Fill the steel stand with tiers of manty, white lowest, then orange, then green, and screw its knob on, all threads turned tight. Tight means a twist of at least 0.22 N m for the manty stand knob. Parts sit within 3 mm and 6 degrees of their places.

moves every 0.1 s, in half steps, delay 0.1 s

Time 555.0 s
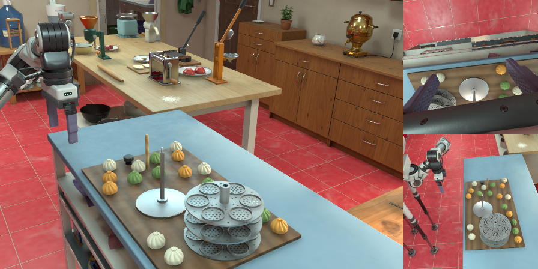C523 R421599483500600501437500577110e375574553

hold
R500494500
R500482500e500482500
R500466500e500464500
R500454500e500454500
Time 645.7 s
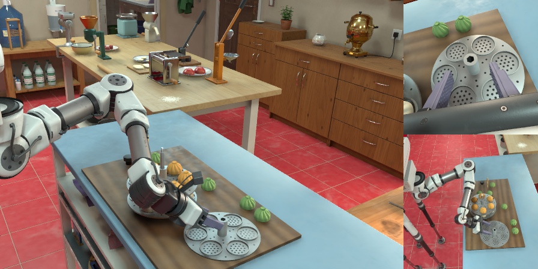C523 R517654478568558544555500416060e444588531

hold
R500500500
R504502500499500502488
R519514512
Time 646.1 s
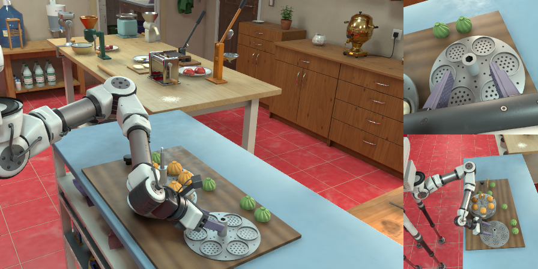C523 R517655478568557546556500417060e447590529

R533524523
R536528525
R532526521e505506496
R524520515e505504496
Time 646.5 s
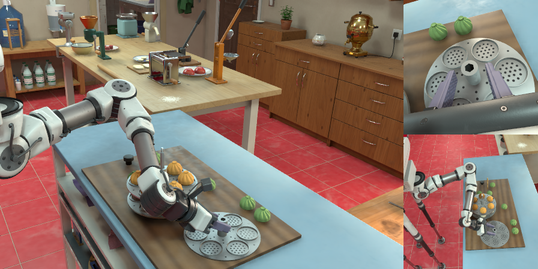C523 R523660482568558546556500417048e446592530

R517514511500500500468
R510510506
hold
R502502501
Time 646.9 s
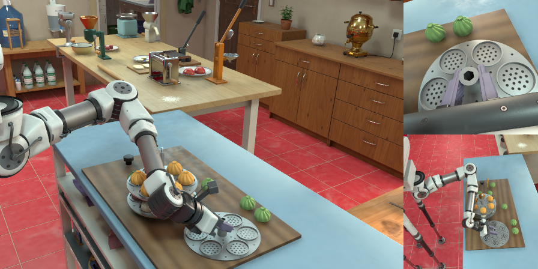C523 R526662484568557546556500417024e447593529

hold
hold
R502474501
R502442501
R502404501
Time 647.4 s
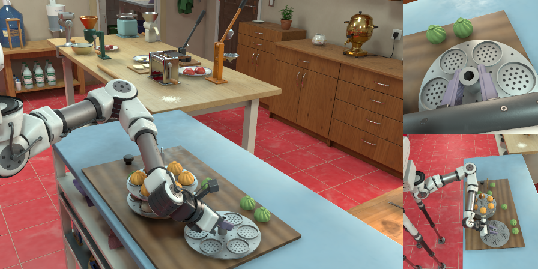C523 R527659484568558546556500417024e447592529

R500380500501500498500e475428503
R502370501e469420499
R501370503e467428500
R494372506501504498500e456452512
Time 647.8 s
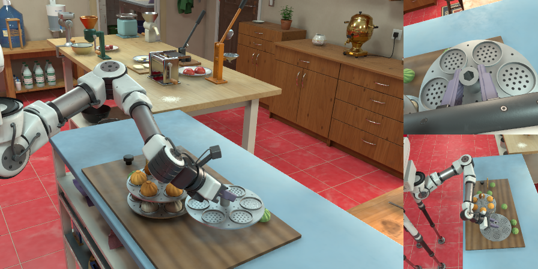C523 R526635484568558546556500417024e441579530

R484380514501514498500e438482529
R461412532499534497500
R436446552499552497500
R418474561499564497500
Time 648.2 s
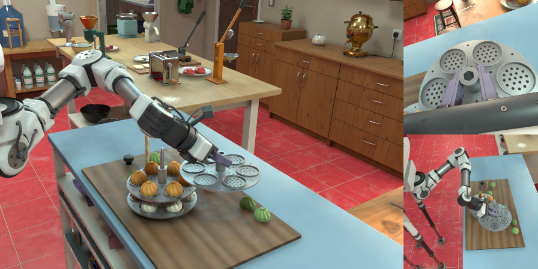C523 R521614488574558533541500409024e426573537

R414490559501566498500
R422496552501558498500
R433496545499550497500
R437498543499548497500
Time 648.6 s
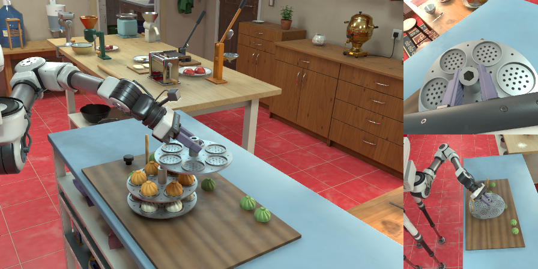C523 R503612500581558498497501400024e382582546

R437500545499544497500e399566483
R436500547499542497500
R439502544498540499500e453610489
R444504540498530499500
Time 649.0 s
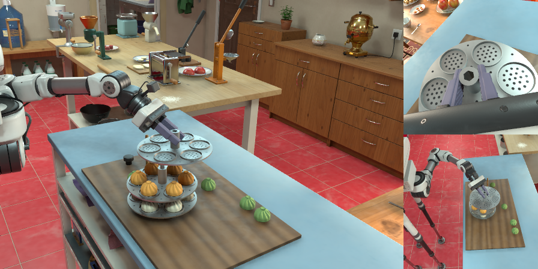C523 R490612509577558472466500406024e360595542

R453506532498518499500
R474504519
hold
hold
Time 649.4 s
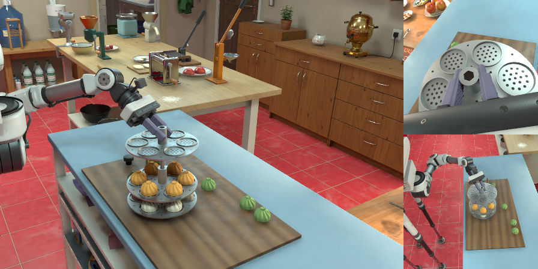C523 R482613514573557463455500411024e353608539

hold
R499512502503500502500
R499526502505498503500
R499532502
